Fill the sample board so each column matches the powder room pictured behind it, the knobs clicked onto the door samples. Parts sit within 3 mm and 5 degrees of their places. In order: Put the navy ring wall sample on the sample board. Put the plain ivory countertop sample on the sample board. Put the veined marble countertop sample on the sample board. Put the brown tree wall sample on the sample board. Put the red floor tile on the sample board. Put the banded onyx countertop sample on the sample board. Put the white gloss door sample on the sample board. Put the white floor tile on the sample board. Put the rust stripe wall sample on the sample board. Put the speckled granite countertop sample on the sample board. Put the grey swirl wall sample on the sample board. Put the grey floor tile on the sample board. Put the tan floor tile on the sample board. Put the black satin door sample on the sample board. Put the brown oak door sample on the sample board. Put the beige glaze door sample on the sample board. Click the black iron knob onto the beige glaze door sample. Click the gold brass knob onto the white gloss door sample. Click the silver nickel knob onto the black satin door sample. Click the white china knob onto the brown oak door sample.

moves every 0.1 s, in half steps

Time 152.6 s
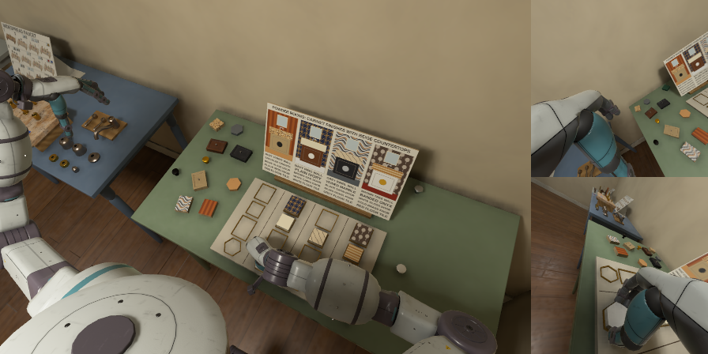C557 R463775338499600501448499585048t522523653i534591655m509592654e584719268 L347666417500600501451501413119t521514652i534371654m509370654e300696331

Rt503529493i498485497m500486496
R500504500498500500500
hold
Rt502530493
Rt502523495i499488498m499489497
Rt501508499i500496499m500496499
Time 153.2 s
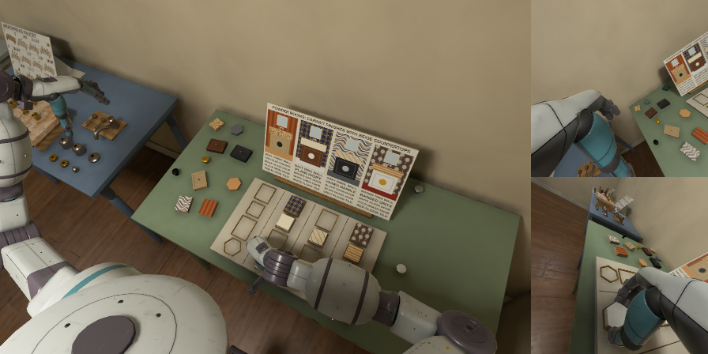C557 R463775339499600501448499585048t522523653i534592655m509591654e584719268 L347666417500600501451501413119t521514652i534371654m509370654e300697331

Rt500499500i500501500m500501500
hold
Ri500501500m500501500
R502500500t500500499i500501500m500501500
Rt500498500i500503500m500503500
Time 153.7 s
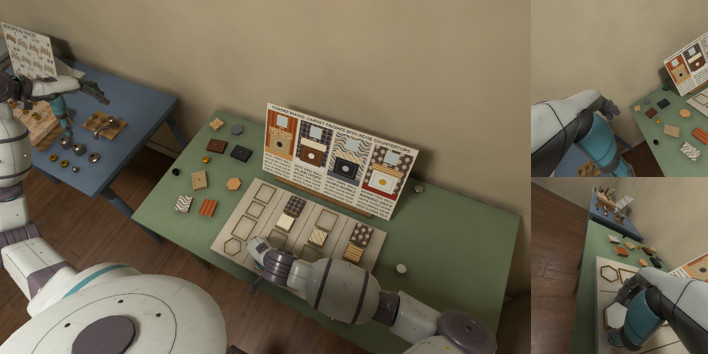C557 R463775338499600500448499585053t522521653i534594655m509594654e584719268 L347666417500600501451501413119t521514652i534371654m509370654e300696331

Rt500494500i500507500m500507500
R500498500t500492500i500510500m500510500
R500484500i500507500m500507500
R500470500i500503500m500505500
R504464499m500501500e511476510
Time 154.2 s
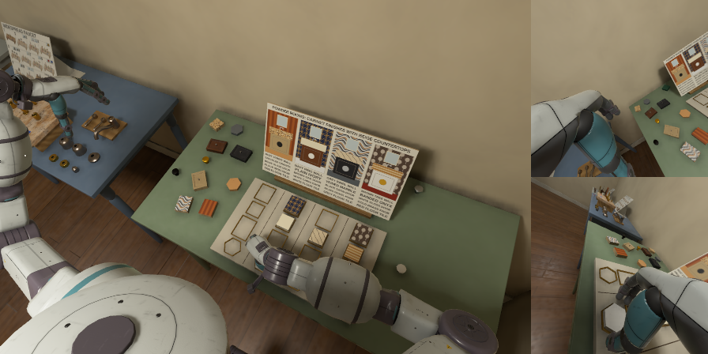C557 R464772339499600500448499585070t522513653i534603655m509604654e584718269 L347666417500600501451501413119t521514652i534371654m509370654e300696331

R513466496
R534470493500496500500m500499500
R555476489500494500500
R578476483498494500500
R592476481498492500500e559430427
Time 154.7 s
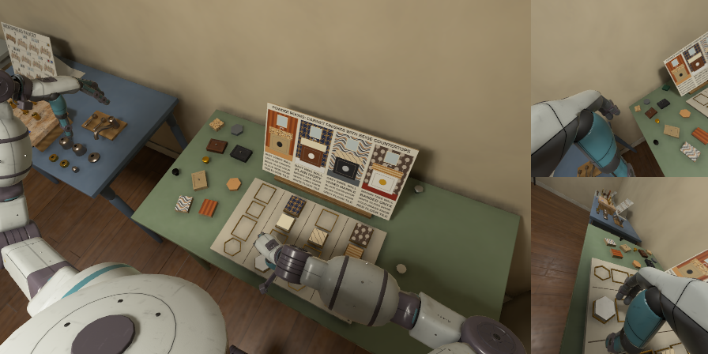C557 R475764336499600500445499584071t522512653i534603655m509603654e593708262 L346666417500600501451501413119t521514652i534371654m509370654e300697331

R599476480500490500500e559422417
R601476478498490500500
R603478479498492500500
R603478479498492500500
R603478479498490500500
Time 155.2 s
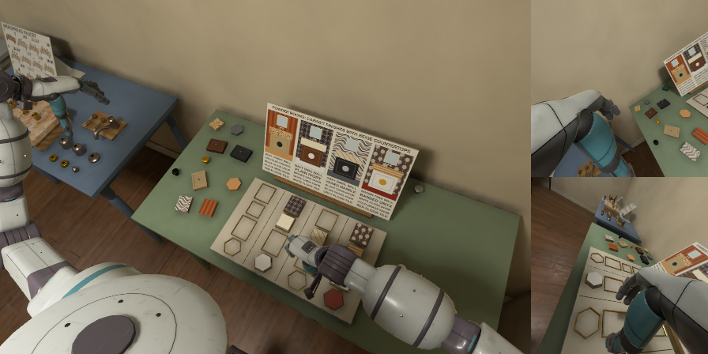C557 R502758331500600500438500579071t522512653i534603655m509603654e606689238 L347666417500600501451501413119t521514652i534371654m509370654e300697331

R603476479498490500500e520434414
R603478479498492500500e514440417
R603478481500492500500e507448420
R603478479498490500500
R603476479498490500500
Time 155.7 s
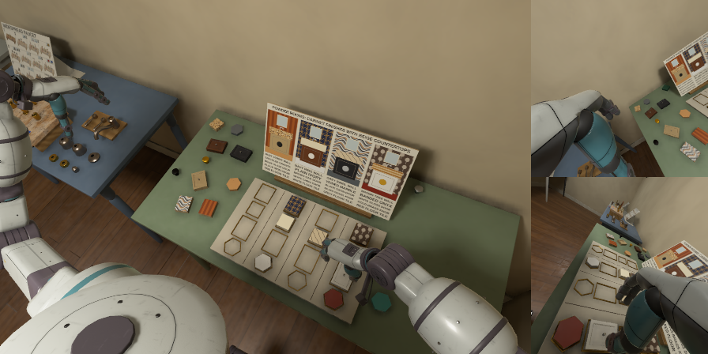C557 R529752326500600501431500573071t522512653i534603655m509603654e610674215 L347666417500600501451501413119t521514652i534371654m509370654e300697331

R603478479498490500500
R603478481498490500500
R603478481498492500500
R601478478498492500500
R601478478498490500500
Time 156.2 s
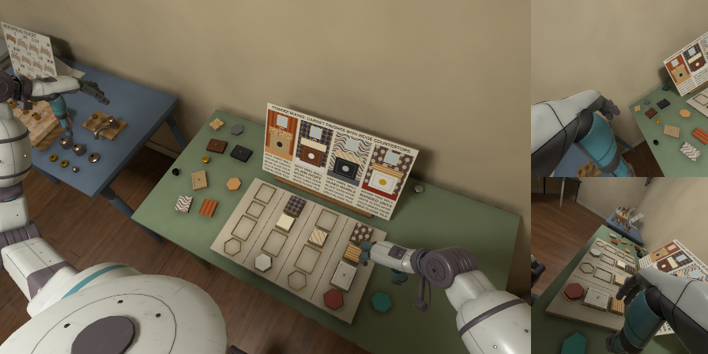C557 R557745320500600501425500567071t522512653i534603655m509603654e608668199 L347666417500600501451501413119t521514652i534371654m509370654e300697331

R603478479498490500500
R603480479498492500500e495484479
R603478481498492500500e497486483
R603478481498490500500e498490488
R599480480498490498500e499492494
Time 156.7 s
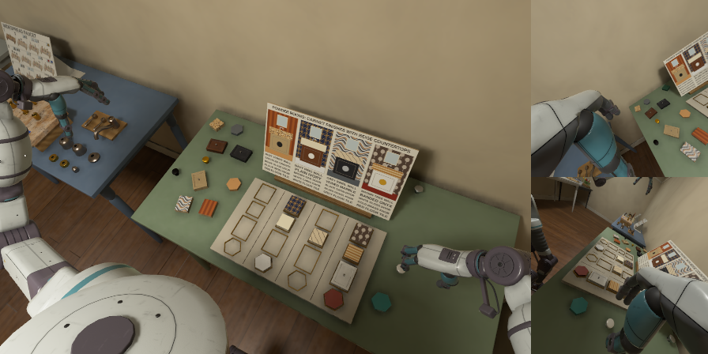C557 R584739315499600501420499560071t522512653i534603655m509603654e607665192 L347666417500600501451501413119t521514652i534371654m509370654e300696331

R592480481498492498500
R582482483498492500500
R563488488
R544492491496496497500
R523496496
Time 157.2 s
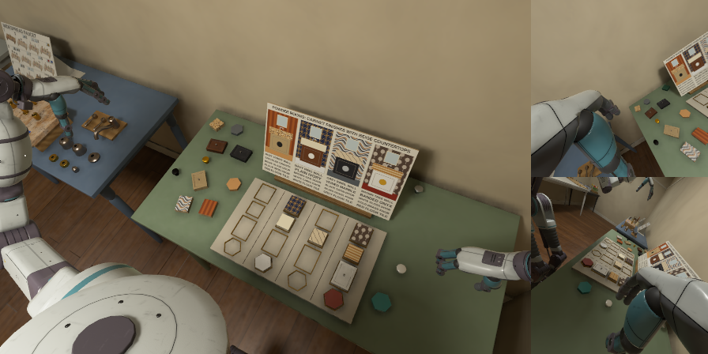C557 R604735311500600501416499554071t522512653i534603655m509603654e607664192 L347666417500600501451501413119t521514652i534371654m509370654e300697331

hold
hold
hold
hold
L502500500
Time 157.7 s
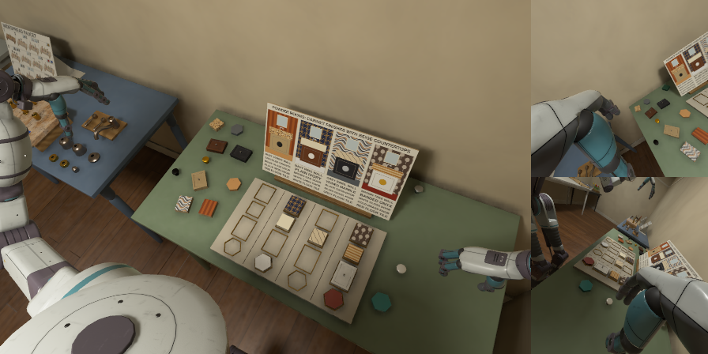C557 R604735311501600500416501554071t522512653i534603655m509603654e607664193 L347666417500600501451501413119t521514652i534371654m509370654e300696331

L506502503500504500500
L513504504500506502500
L519506507500510502500e505498509
L525510508499514504500e506496513
L531512511499516504500e506494513
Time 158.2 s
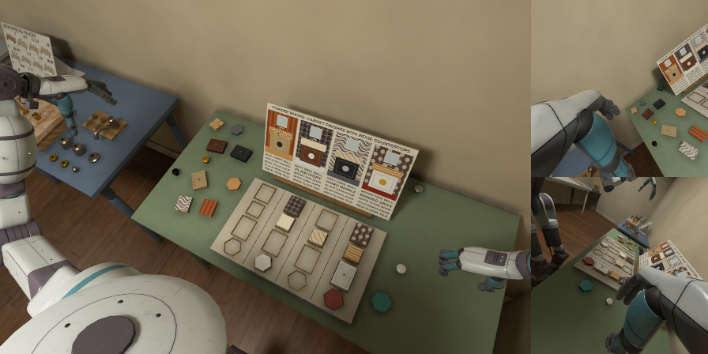C557 R604735311501600500416501554071t522512653i534603655m509603654e607664193 L351668419498600500443499418119t521514652i534371654m509370654e301695333

L538514513499520504500e508494515
L542514513499522504500e506488515
L546520514499524504500e507490517
L551520513499528504500e509488520
L555524513499530504500e509486520
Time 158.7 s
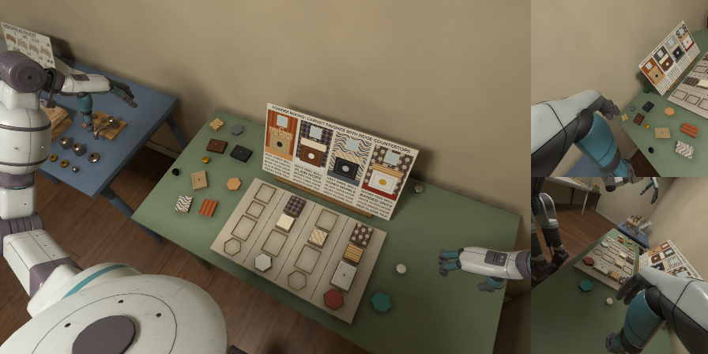C557 R604735311501600500416501554071t522512653i534603655m509603654e607664193 L364672423493600501426495433119t521514652i534371654m509370654e302692338

L557526514499532504500e509486520
L557528512497532504500e510486522
L557530510497532504500e510484522
L555532509500534502500e511486520
L554536507500534502500e509484518
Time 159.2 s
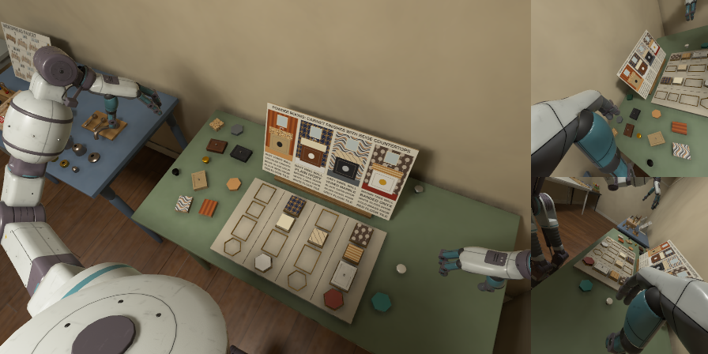C557 R604735311501600500416501554071t522512653i534603655m509603654e607664193 L379680425489599502410491458119t521514652i534371654m509370654e305687343

L552536507498534502500
L550538504498534502500
L546542504498532500500e508482515
L540544503498532500500e502478511
L534544502498530498500e502476511
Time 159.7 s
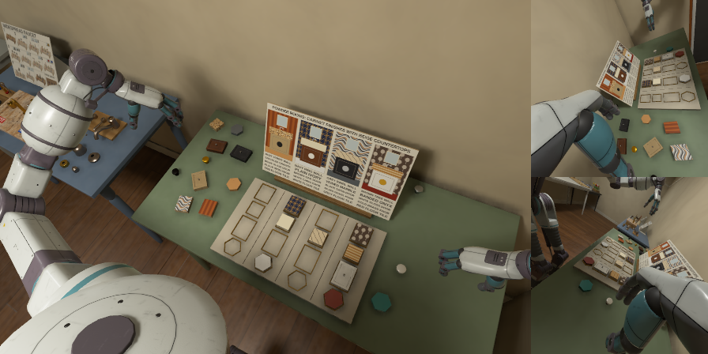C557 R604735311501600500416501554071t522512653i534603655m509603654e607664193 L391691426487599503401488488119t521514652i534371654m509370654e306680348

L531544499496528497500e501478508
L525544498496526497500e499474506
L518546499496524497500e497472504
L512546498497522495500e496476499
L509546497497520495500e496478499
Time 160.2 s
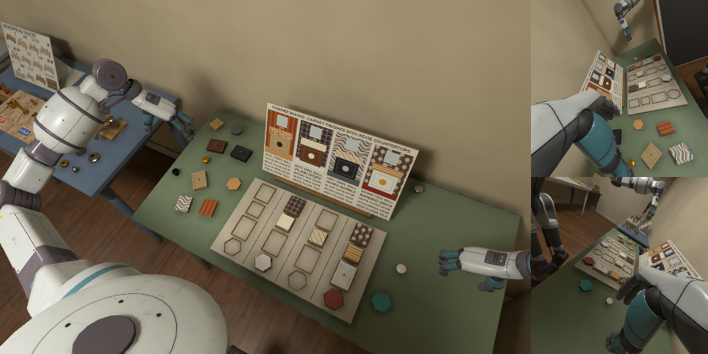C557 R605735311501600500416501554071t522512653i534603655m509603654e607664193 L397703426491600503401490511119t521514652i534371654m509370654e306674350

L505544497497518495500e494478497
L501546496497516495500e494478497
L497540495499514496500e493478495
L492540497499512496500e493482495
L490538496497510495500e493482495
